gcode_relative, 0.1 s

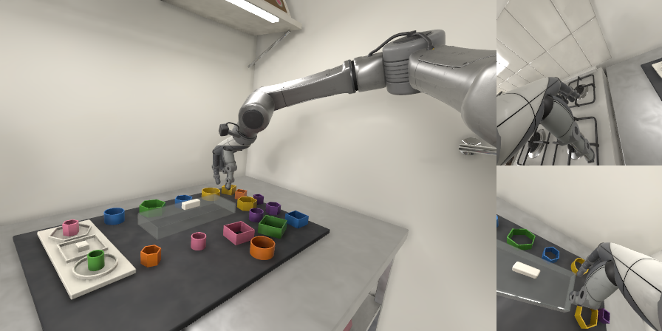R 557 -653 98, 0 0 -100, 80 -60 -1, 21, tips 14 25 134, 17 76 136, 7 47 80, -11 44 71. L 674 0 255, 0 0 -100, -100 0 0, 104, tips 9 10 133, 25 -112 135, 7 -113 135, -11 -113 131. Base. Camera 291 8 320, 27 -93 -23, -95 -30 9

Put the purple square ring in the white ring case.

T1 G91 G1 X-14.3 Y-19.0 Z0.2 A-0.1 B0.0 C-1.0 S20.4
